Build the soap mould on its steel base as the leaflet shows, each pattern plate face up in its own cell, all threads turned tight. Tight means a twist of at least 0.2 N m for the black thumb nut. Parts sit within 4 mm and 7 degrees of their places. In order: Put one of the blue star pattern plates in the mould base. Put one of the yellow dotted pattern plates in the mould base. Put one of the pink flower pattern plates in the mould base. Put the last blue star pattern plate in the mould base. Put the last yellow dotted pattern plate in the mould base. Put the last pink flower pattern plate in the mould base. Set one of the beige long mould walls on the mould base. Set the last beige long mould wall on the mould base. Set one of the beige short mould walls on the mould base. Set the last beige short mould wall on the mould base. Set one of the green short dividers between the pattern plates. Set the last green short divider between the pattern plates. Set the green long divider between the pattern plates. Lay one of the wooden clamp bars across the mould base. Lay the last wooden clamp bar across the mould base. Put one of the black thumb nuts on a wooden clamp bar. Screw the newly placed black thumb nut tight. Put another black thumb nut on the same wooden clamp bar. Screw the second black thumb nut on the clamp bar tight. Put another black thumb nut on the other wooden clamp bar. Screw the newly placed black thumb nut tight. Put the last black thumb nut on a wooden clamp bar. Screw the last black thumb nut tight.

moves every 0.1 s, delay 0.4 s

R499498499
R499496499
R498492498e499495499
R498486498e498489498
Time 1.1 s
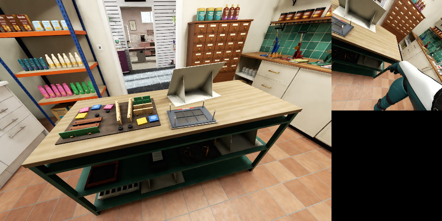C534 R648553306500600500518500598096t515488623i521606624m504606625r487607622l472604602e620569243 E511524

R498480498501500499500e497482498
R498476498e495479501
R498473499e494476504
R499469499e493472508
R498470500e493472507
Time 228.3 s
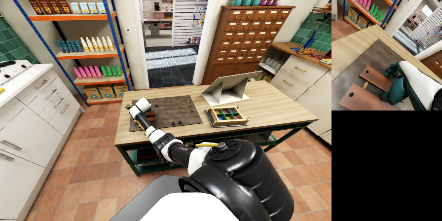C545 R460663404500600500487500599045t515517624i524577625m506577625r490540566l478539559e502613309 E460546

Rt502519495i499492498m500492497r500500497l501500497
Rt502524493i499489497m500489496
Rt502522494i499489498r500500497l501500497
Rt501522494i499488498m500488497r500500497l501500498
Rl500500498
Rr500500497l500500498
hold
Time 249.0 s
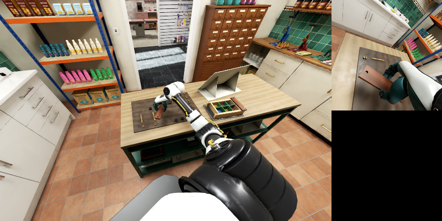C545 R493641395501600500403501524034t515521624i524570625m507571625r490543556l478542551e551609320 E460546

R514498501500482500500
R509498499500489500500
hold
hold
hold
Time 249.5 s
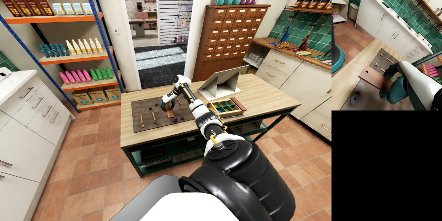C545 R506642397499600500404499474034t515521624i524570625m507571625r490543556l478542551e550599329 E460546

hold
B499497499
B497493498
B495487496
B493481495
B491475493
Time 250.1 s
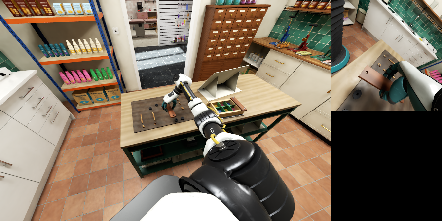C545 R508642397500600500406499467034t515521624i524570625m507571625r490543556l478542551e548597331 E460546

B489471492
B487467491
B485464490
R499497498 B484461489
B484459488
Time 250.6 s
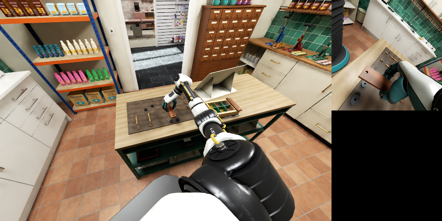C545 R509642397500600500405500467034t515521624i524570625m507571625r490543556l478542551e547597331 E460546

B483456487
B483457488
Rt504524494 B484457488
B484458488
B484460488
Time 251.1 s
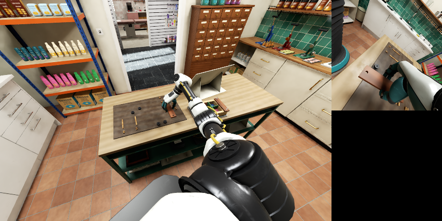C545 R508641397500600500405500467034t515521624i524570625m507571625r490543556l478542551e546597331 E460546

B485463490
B487466491
B489470491
B490475492
B492480494
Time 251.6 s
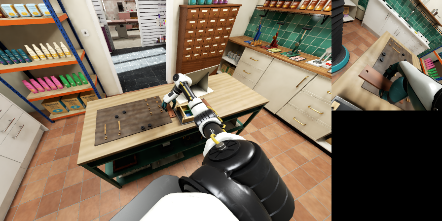C545 R507642397500600500405499467034t516521624i524570626m507570625r490543556l478542551e545597330 E460546

B494485496
B497491498
hold
Rt501524494m499490497
hold
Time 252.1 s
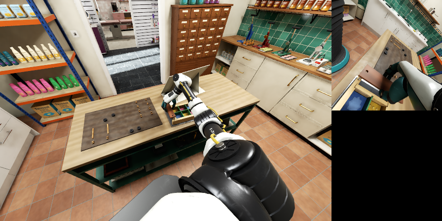C545 R507641397499600500405499467034t517521624i524570626m507570625r490543556l478542551e546598331 E460546

hold
hold
R501499498
R501502497
R502506497500499500500
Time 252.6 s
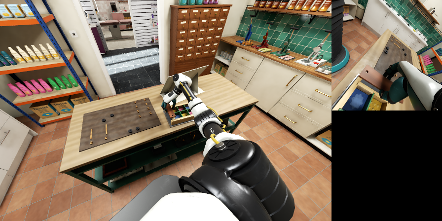C545 R508641397500600500405500467034t516521624i524570626m506571625r490543556l478542551e548598331 E460546

R501505497
hold
hold
hold
hold
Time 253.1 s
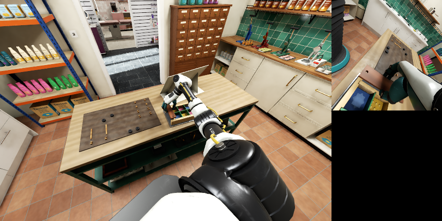C545 R508644397500600500406499467034t516521624i524570626m506571625r490543556l478542551e548598331 E460546

R501498498
R501499498
R501501498
R500502498
R500503498
R500503498
R500503498
R499502498501500501500
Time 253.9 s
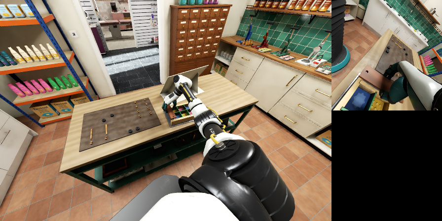C545 R508644396499600500406499467034t516521624i524570626m506571625r490543556l478542551e548598331 E460546

R499501499
hold
hold
R500498498
hold
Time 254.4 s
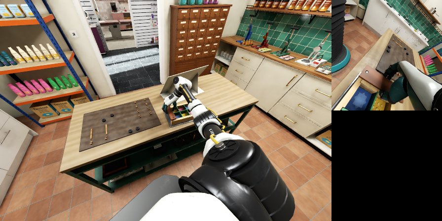C545 R508647396499600500406499467034t516521624i524570626m506571625r490543556l478542551e548599330 E460546

hold
R500500498
R500502498
R500504498
R500504498
R500504498
R500504498
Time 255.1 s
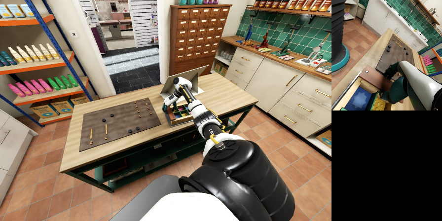C545 R508648397499600500406499467034t516521624i524570626m506571625r490543556l478542551e547599330 E460546

R500504499
R500504499
hold
Rt501523494
hold
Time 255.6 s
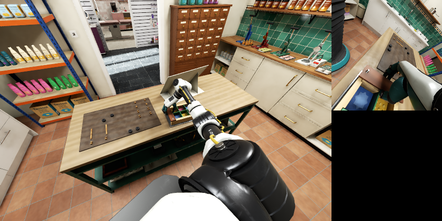C545 R508651396499600500406499466034t516521624i524570626m506571625r490543556l478542551e547599330 E460546

R499500498
hold
R500498499
hold
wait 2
Rt501521495i499489497m499491497
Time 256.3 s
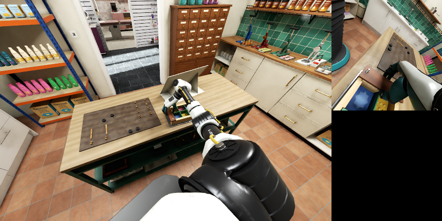C545 R508651397499600500406499467034t515521624i524570626m506571625r490543556l478542551e546600330 E460546

Rt500510498i499495499m500496499
Rt500499500i500501500m500501500
Rt500497500i500503500m500502500
Rt500496500i500504500m500504500
Rt500495500i500506500m500505500r500499502l500499501
Ri500504500r500498506l501498505
Rr500499504l500499504
Ri499500500r500497504l501498504
R499489497r500499504l501498503
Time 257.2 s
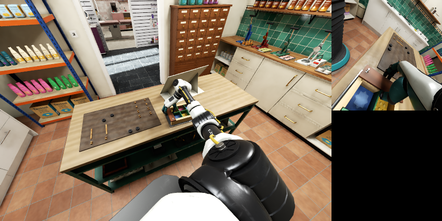C545 R509651397499600500406499467040t515519624i524574626m506574626r490543556l478542551e546599330 E460546

R498477497t500502500i500497500m500497500r500499505l501499504
R485471491t500505500i500495500m500495500
R468474483t500505500i500495500
R466483482t500505500
R481491490i500497499m500497499
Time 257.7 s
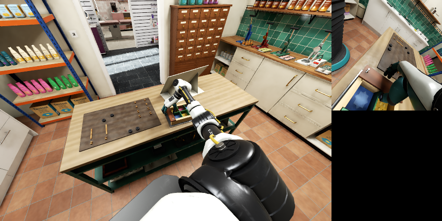C545 R508651397499600500406499467048t515515624i524577626m506577626r490540563l479539557e546599330 E460546

Rt499500500i500499500m500499500
Rt500501500
Rt500501500i500501500m500501500
hold
R499498498
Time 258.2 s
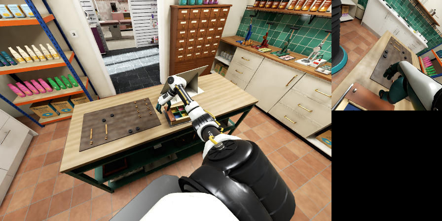C545 R498641392499600501406499467036t515521624i524572625m506572625r490540566l479539559e546602329 E460546

R483498490500499499500
R460498480
R443498472500498500500
R438498470
R438498470500499500500
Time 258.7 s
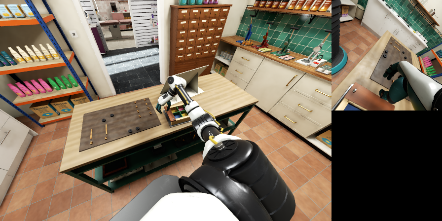C545 R498641392499600500406499467035t515521624i524572625m506572625r490540566l479539559e546602328 E460546

R439498471500499500500
R440498471
R440498471501499500500
R440500471501498500500
R443503472
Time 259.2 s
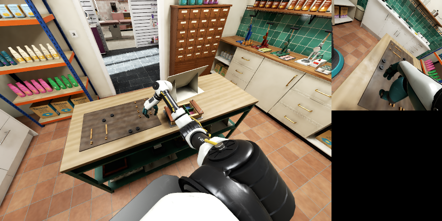C545 R473641380499600500406499465035t515522624i524572625m506572625r490540566l479539559e529610323 E460546

R457516478
R476530488
R494536496
R500530499500500500500
R501517499
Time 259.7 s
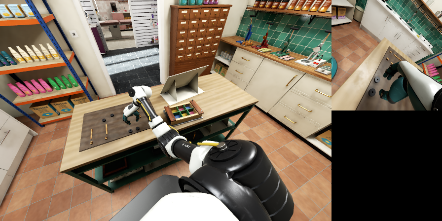C545 R444642367499600500407500462035t515522624i524572625m506572625r490540566l479539559e504612313 E460546

hold
R499500498
hold
hold
hold
